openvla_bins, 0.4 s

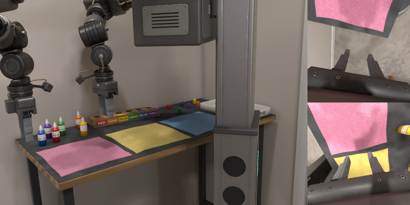R -169 39 1174, 4 97 23, -57 -17 80, 46. L -375 98 967, 4 97 23, 57 17 -80, 46. Base. Camera 425, -4 -97 -23

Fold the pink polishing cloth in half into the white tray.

127 131 127 128 128 128 107 132 128 135 128 128 128 107 128 128 128
